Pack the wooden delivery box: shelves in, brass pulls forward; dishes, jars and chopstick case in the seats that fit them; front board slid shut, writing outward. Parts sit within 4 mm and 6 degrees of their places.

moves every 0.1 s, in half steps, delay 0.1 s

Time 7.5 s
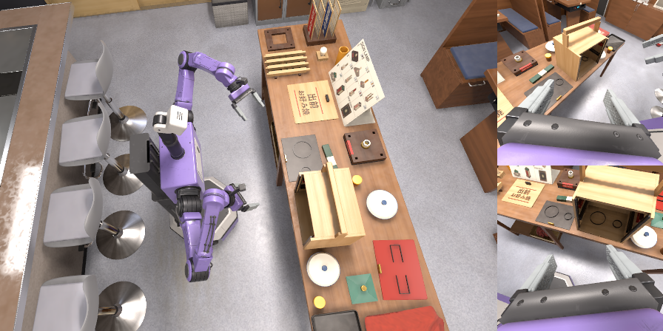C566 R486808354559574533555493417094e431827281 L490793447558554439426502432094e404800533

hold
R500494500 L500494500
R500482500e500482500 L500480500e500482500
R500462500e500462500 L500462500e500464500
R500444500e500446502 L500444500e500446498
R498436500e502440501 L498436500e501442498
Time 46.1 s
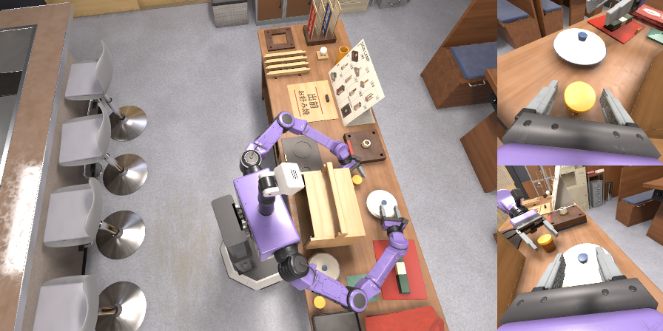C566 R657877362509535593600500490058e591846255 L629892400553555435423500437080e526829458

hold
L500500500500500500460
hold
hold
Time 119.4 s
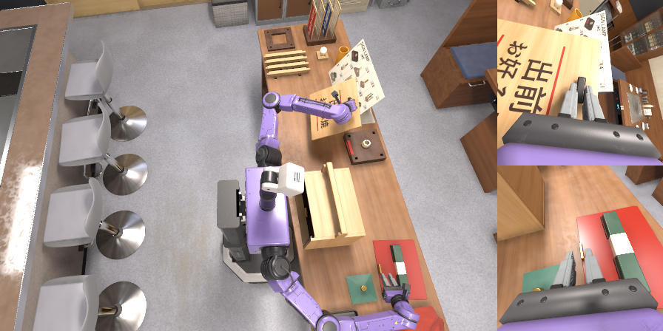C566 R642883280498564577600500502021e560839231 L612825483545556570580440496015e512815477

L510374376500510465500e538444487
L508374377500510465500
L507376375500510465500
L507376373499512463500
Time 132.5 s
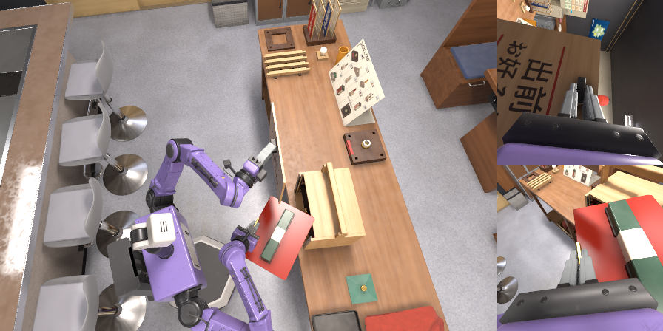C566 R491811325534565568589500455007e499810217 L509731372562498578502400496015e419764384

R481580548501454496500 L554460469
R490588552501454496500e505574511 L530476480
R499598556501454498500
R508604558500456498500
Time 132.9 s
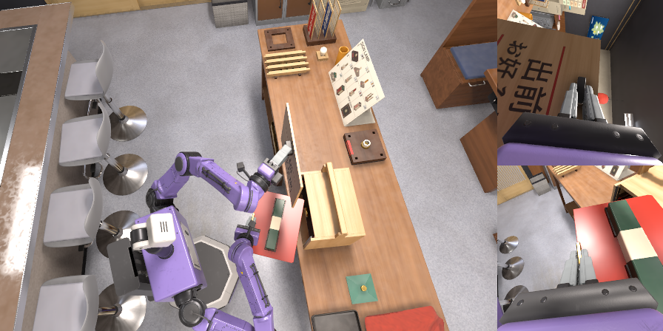C566 R488827334513564575599499484007e501824218 L520724366563498578501400496015e428764371

R516606558500460498500
R517590547501468496500
R517568535501476496500
R510538518
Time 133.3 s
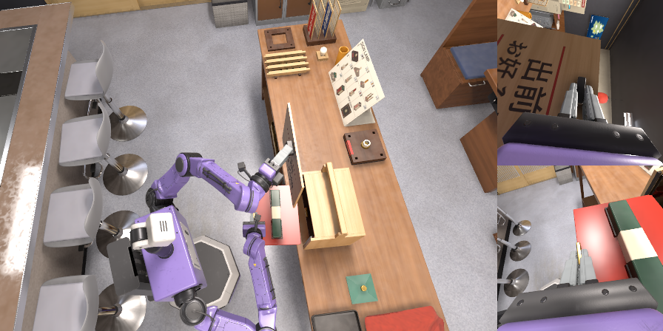C566 R490842343497565576600500505007e501832222 L521724367563498578501400496015e429764371

R504518507
hold
R500500500501500498500
hold
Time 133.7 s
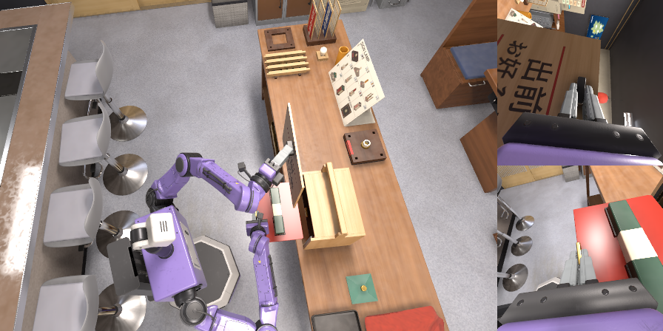C566 R491847345493565576599499510007e501834223 L521724366563497578501400496015e429764371

hold
hold
R498496499503500497500
L496496499
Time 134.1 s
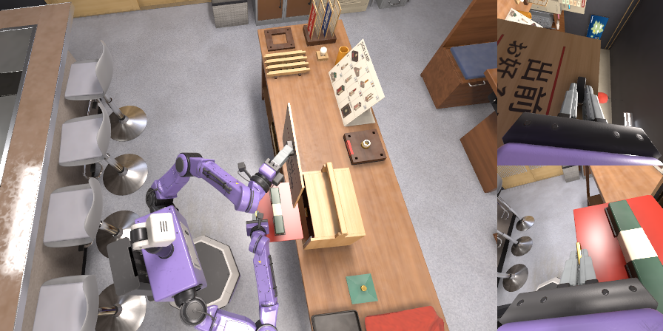C566 R491847345493564576599499510007e501834223 L521724366563497578501400496015e429764371

hold
hold
L498496499
R500498500
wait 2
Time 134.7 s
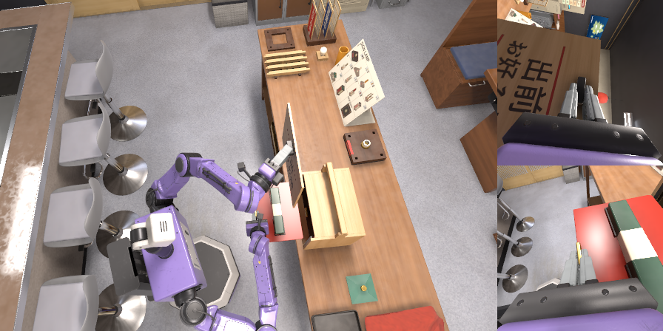C566 R491847345493564577599499510007e500835222 L520724366563498578501400496015e428764371

R513496501
R526496504499500496500
R541496507
R547498505
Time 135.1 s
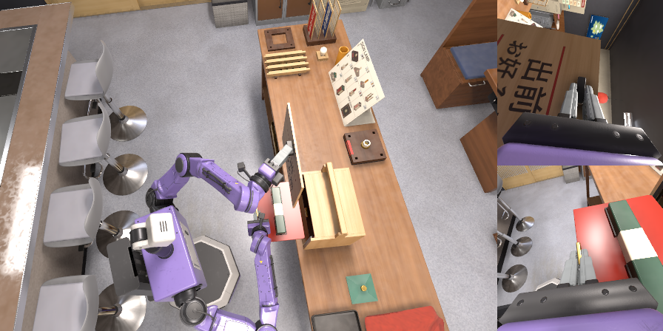C566 R493847346493564577599499510007e501835223 L520724366563497578501400496015e428764371

R550498504
R552498504
R557496505
R562498508
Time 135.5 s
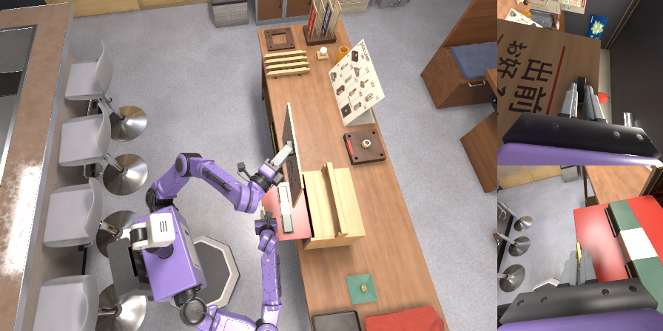C566 R503847347493564576599499511007e501834224 L520724366563497578501400496015e428764371

R574496507e504502518
R586498508
R594496508
R597498510
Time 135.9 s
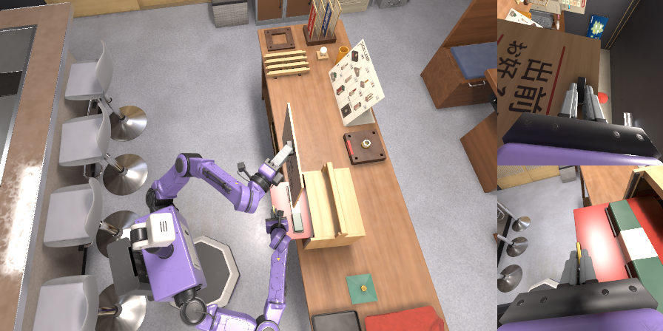C566 R514847348493564576599499511007e502834226 L520724366563497578501400496015e428765370

R593496509
R586498508
R574496507
R559496505
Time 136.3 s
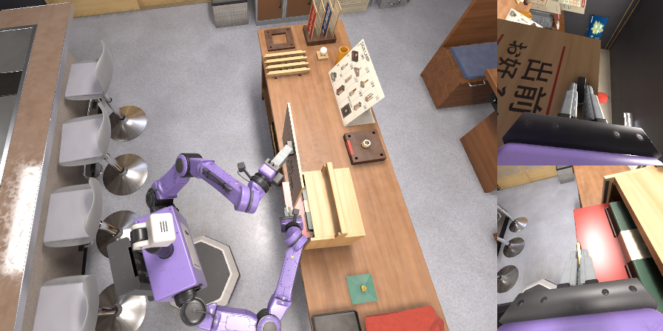C566 R529847350493564576599499511007e503833232 L520724366563497578501400496015e428765370

R542496504
R529496501
R516496500
hold
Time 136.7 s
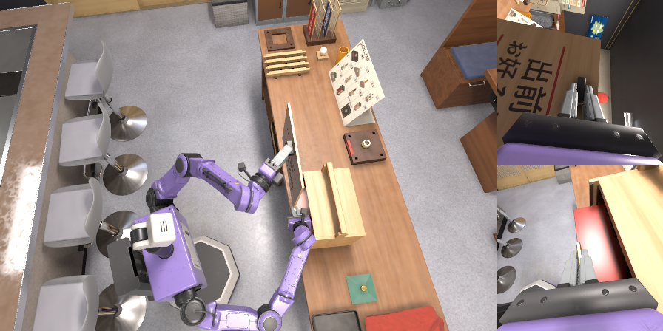C566 R537847350493564576599499510007e503832236 L521724366563497578501400496015e428765370

R502496500
hold
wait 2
R498498500500500500517
hold
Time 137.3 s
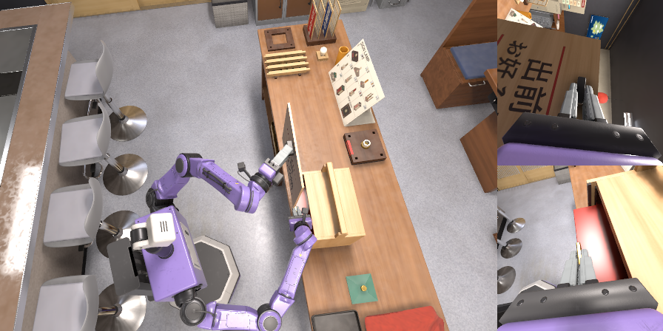C566 R537847351493564577599499510019e504831236 L521724366563497578501400496015e428765370

hold
hold
hold
hold
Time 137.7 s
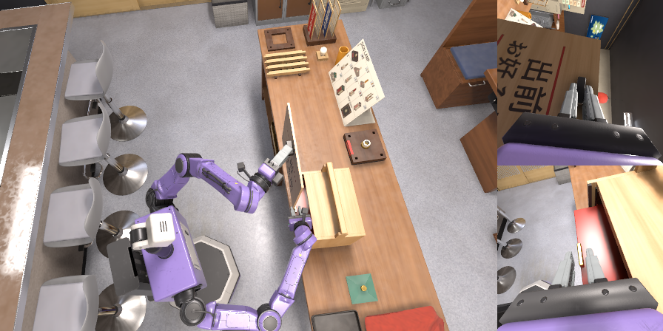C566 R537846351493564576599499510024e504831236 L520724366563497578501400496015e428765370

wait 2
L502510516
L507524539
R500500500 L518546574500502500500
R500498502 L525566605
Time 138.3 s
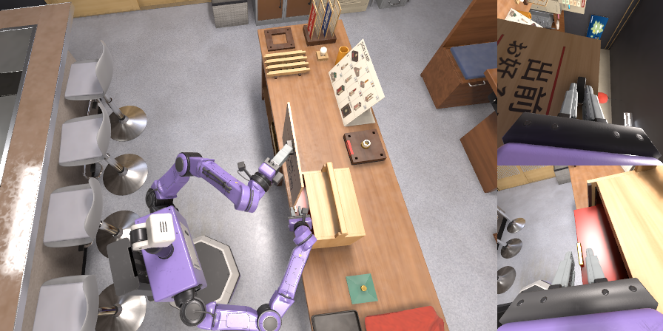C566 R537847350493564577599499510024e503831236 L521726369563497578501400495015e428766376

R500478502 L527580623
R499456502 L528582625
R496444501500504500500 L521570604
R492448500500508500491 L514552577
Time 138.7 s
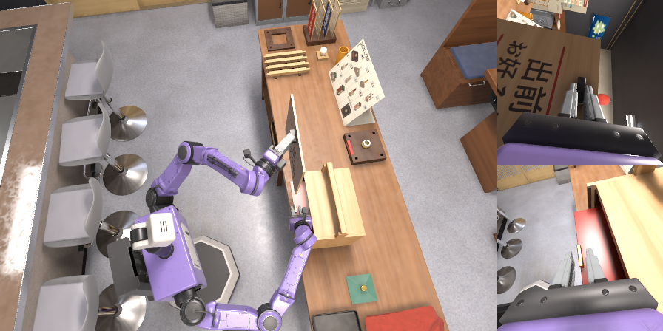C566 R537844351493564576600499510024e504830236 L525737386564497577501400496015e427772388

R485462499502518500500 L506530544
R480472501501528498500
R472484503501540498500e498496476
R466490504500550498500e497498480
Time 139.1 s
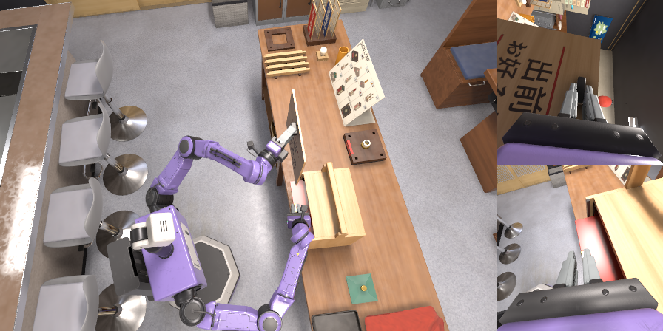C566 R535837351502564577600498499015e504827234 L527744396564498577501400496015e426777395

R460498505502560500500e499494486
R458504506504568499500e501486494
R462514505505572497500e502484510 L498500500
R466520504505576497500e505480528
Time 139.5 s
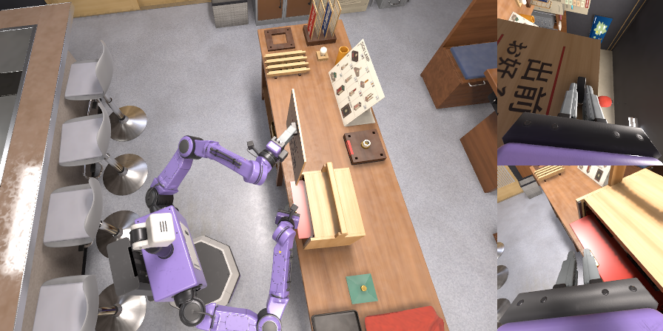C566 R530836352524564573596498471015e504826232 L527744396563498577501400496015e426777395

R478530503507578496500e505486546
R488540501509580496500
R500550500509580494500
R508554498509578494500
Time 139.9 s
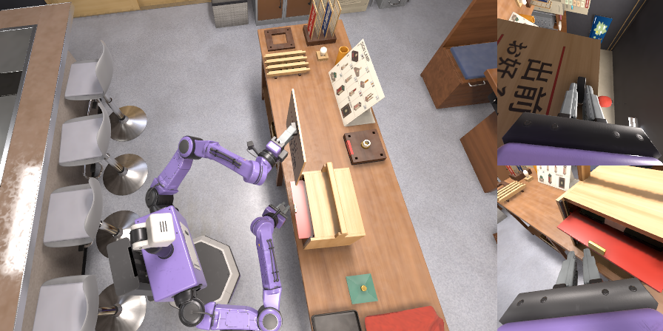C566 R526841352554561558575498433015e504824238 L527744396563498577501400496015e426777395

R512550497507566494500
R512540497505552495500
R508526498501532498500
L500498498
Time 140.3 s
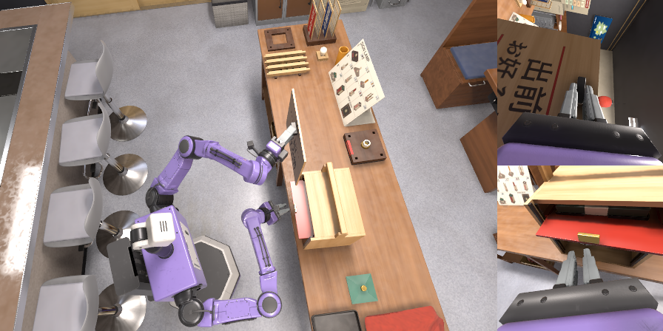C566 R527849352574556536544500410015e504821250 L527744397563498577501400496015e426777395

R501504498500506500500
hold
hold
hold
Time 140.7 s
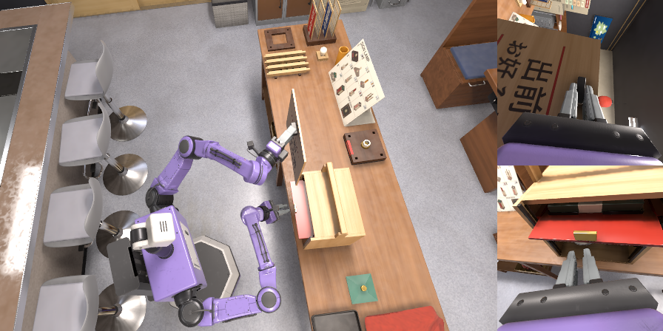C566 R528851352577556531537500407015e504821253 L527744396564498577501400496015e426777395

R515500503
R534500504
R555500505
R569500504
R573500505
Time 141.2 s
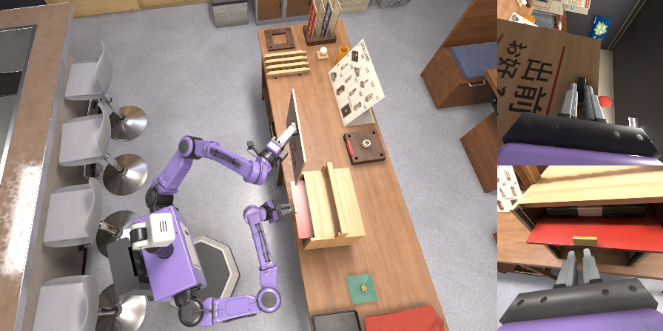C566 R533851353577556531537500407015e504822253 L527744396564498577501400496015e426777395

R575500505
R567500507
R557500505
R542500504
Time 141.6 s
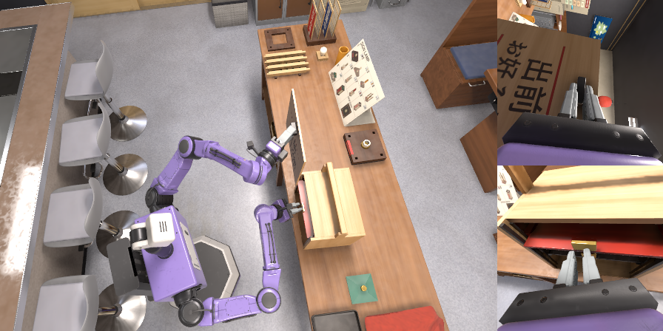C566 R544851354577556531537500407015e504823253 L527744396564498577501400496015e426777395

R527498502
R515498501
hold
hold
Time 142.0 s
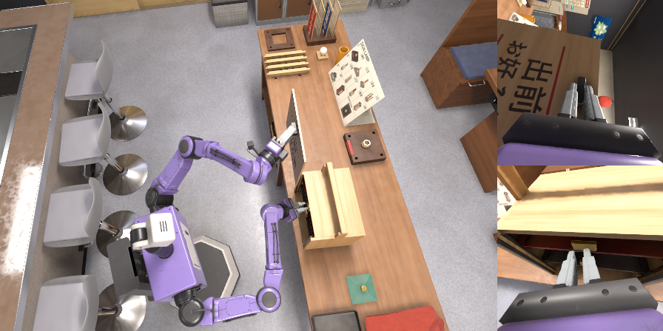C566 R549851354577556531537500407015e503824254 L527744396564498577501400496015e426777395

hold
R481500496
R457500494 L501500496
R426500491e501496496 L506508482
R407500487500498500500 L514520464501500498500
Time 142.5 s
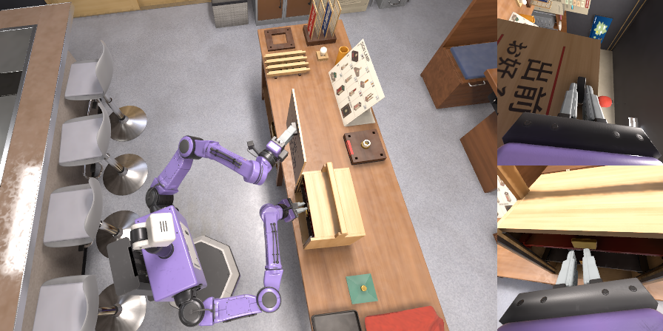C566 R546851354577556531537500407015e504823253 L527744396564498577501400496015e427777395

R412502476500490500500 L527540434
R429504459499478502500 L540556408
R453506441499466502500 L548566392
R467508430499456504500 L552570383
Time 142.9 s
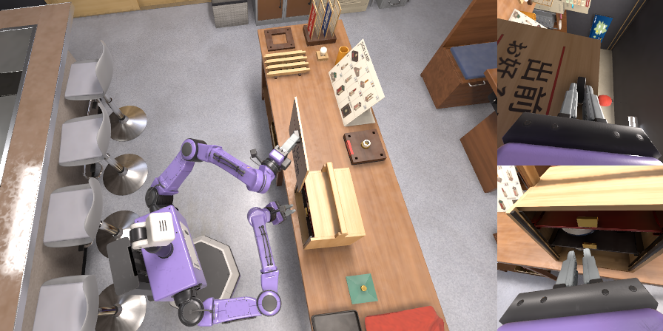C566 R532851350574556536544500410015e504824244 L532751386563497577500400496015e433777388

R476510425499452504500 L550572381
R480508425499450504500 L546574382
R482508422499450504500 L545574385
R481510420499448504500 L541572387
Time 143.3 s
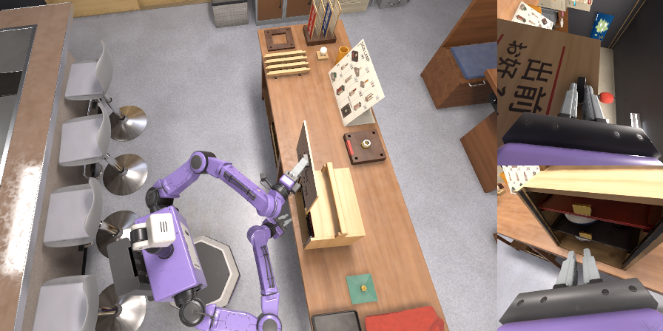C566 R529852339563558552563500423015e503827228 L539761369563497577500400496015e440779378

R480510416499448502500 L535560403
R477510413499448502500 L526544426
R472512410500448502500 L515526457
R470512408500448502500
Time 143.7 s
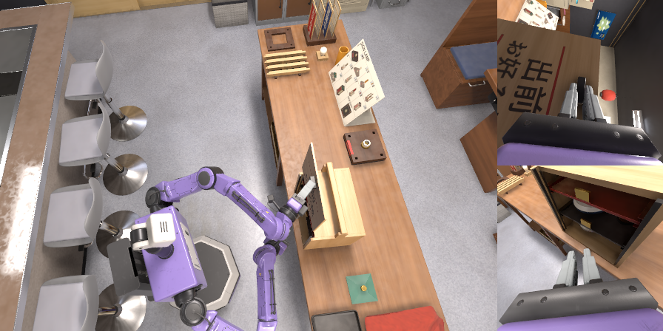C566 R526854326545559567583500444015e495828206 L546772353563497577501400496015e447784364

R469514411502452501500
R469512413504456501500
R467514413506458499500
R467516411506460499500
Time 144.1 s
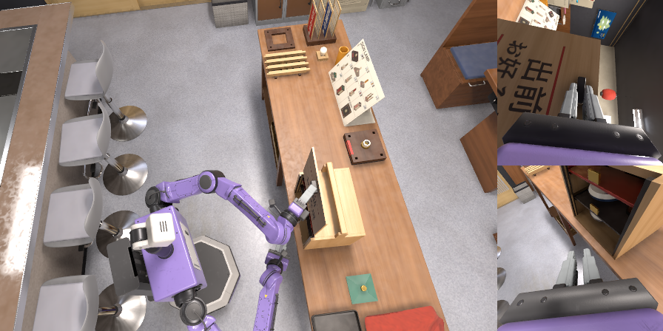C566 R520857309523559577596501471015e479824186 L547774350564497577501400496015e448785361

R464518410506460499500 L498498499
R462520408508460498500
R459522405508460498500
R457522403510460498500
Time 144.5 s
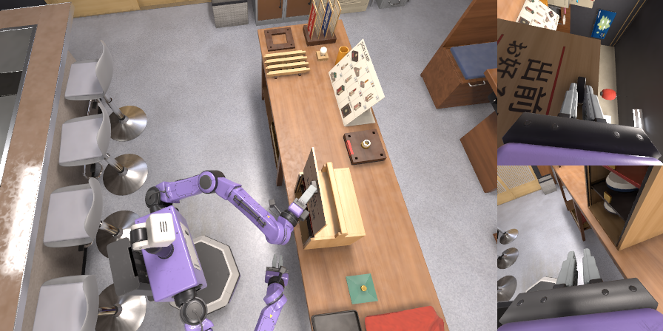C566 R515860296508557582599501490015e469822179 L547774350564497577501400496015e447785361

R461518415510466500500
R467512432508472500500
R480506458506482501500
hold
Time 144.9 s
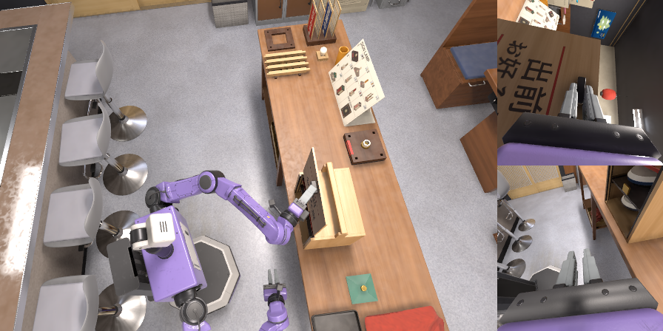C566 R509863282492553584600500509015e458818174 L547774350564497577501400496015e448785361

hold
hold
hold
hold
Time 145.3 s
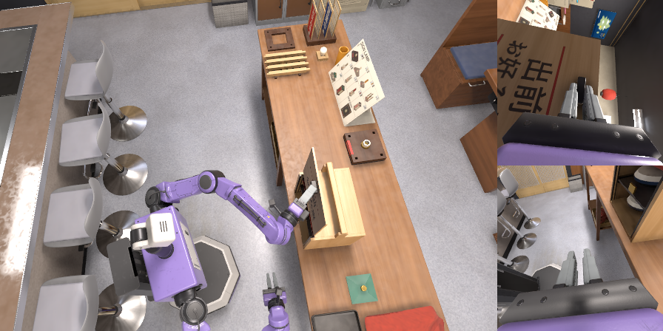C566 R508864279489552585599500513015e457818173 L547774350564497577501400496015e447785361

hold
L500500502
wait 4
L498510500
L498522499
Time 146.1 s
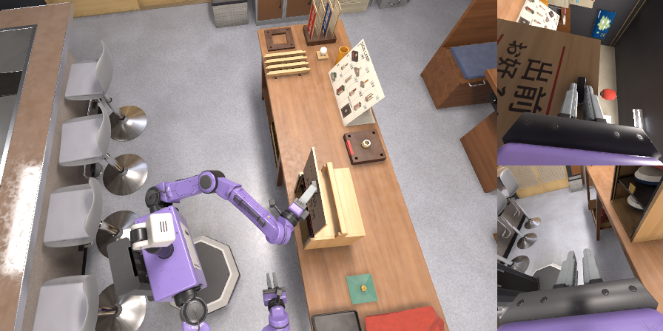C566 R508864279489552585599500513015e457818173 L547774350564497577501400496015e448785361

L498530499
L499530496500500498500
L499524496498500499500
L497520497496500499500
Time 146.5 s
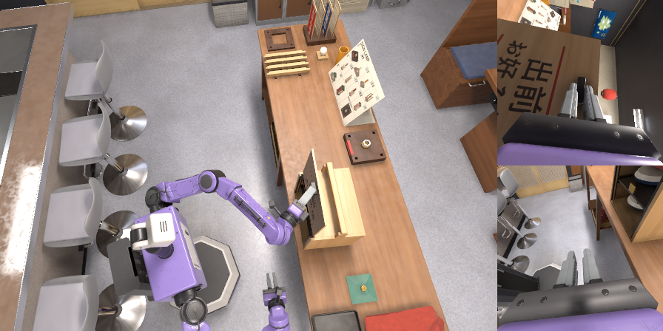C566 R508864279489552585599500513015e457818173 L547778350564497577500400496015e448786362

L494518501496500499500
L490520509494500499500
L492526510
L494526510496500499500
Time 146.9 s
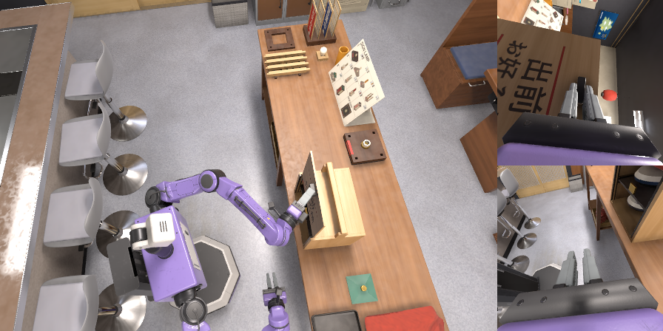C566 R508864279489552585599500513015e457818173 L546782350563498577500400498015e448787363

L496522507
L497518505
hold
hold
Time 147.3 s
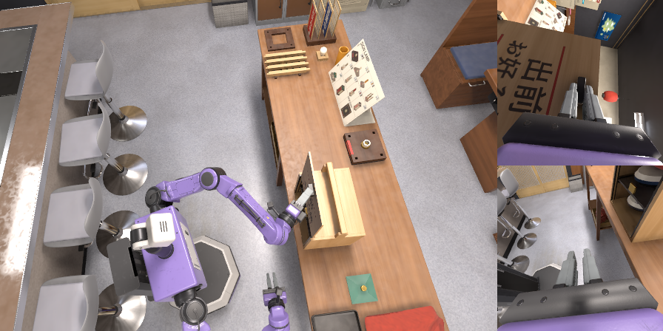C566 R508864279489552585599500513015e457818173 L545786352563500577499400500015e448788366

L498500500500500500500
hold
hold
L502518500
L504540499500500502500
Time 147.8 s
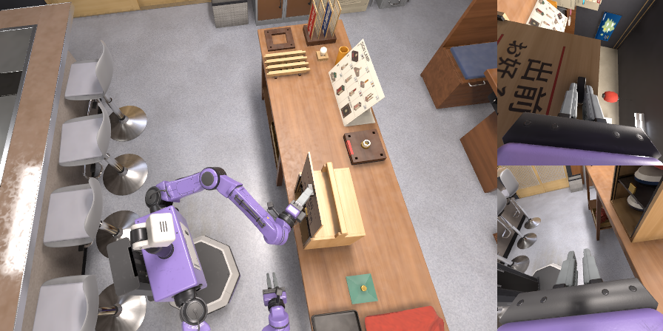C566 R508864279489552585599500513015e457818173 L545787352563500577500400500015e448788366

L504572501
L504592501
L502606501
L500610500
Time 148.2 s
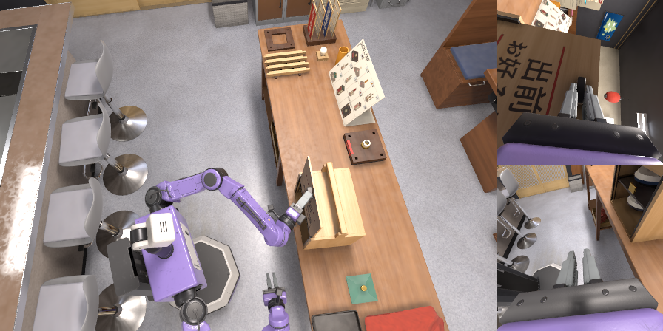C566 R508864279489552585599500513015e457818173 L546798352563500577500400500015e450791367

L498610500
L500612500
L500612500
L500610498
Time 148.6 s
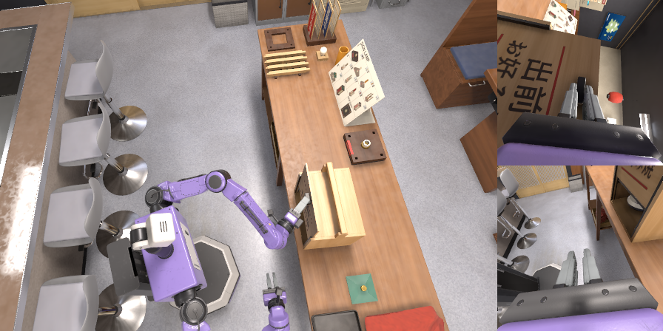C566 R508864279489552585599500513015e457818173 L546817352563500577500400500015e452798367

L498606500
L498598500
L498580500
L500562500e506548501
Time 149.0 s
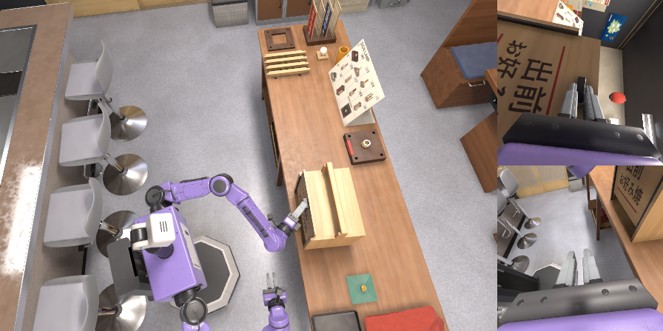C566 R508864279489552585599500513015e457818173 L546834352563500577500400500015e455807366

L500544498e504540501
L500530500
L500516500
hold
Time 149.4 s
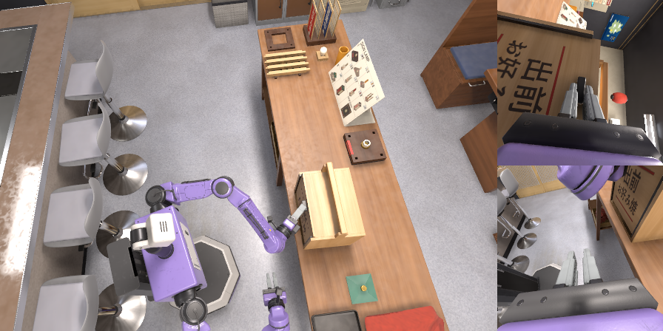C566 R508864279489552585599500513015e457818173 L546842352563500577500400500015e456814366

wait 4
L500500500
hold
hold
L500502500500500500518
hold
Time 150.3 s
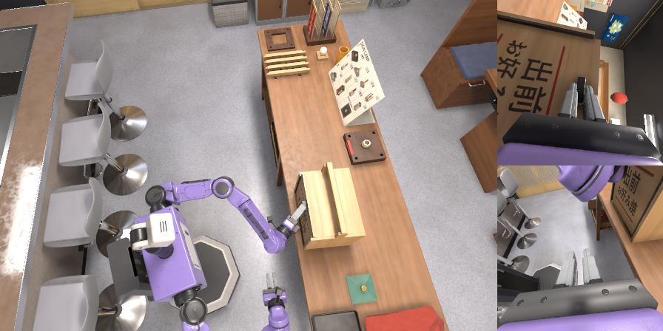C566 R508864279489552585599500513015e457818173 L546842352563500577500400500027e456814366

hold
L500500500
L494498491
L482498477500504500500
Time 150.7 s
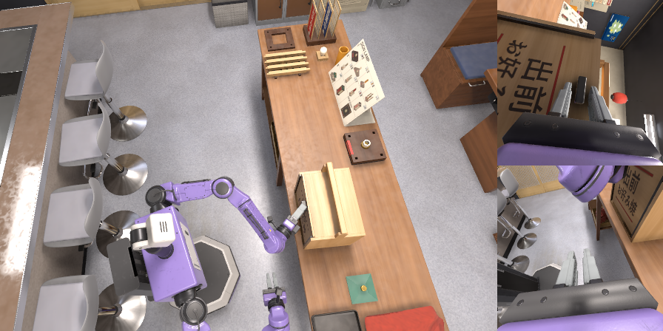C566 R508864279489552585599500513015e457818173 L546842351563500577501400500033e456814366

L466494451500512500500
L450488421500524500500
L446480404500536500500
L447478399500544500500
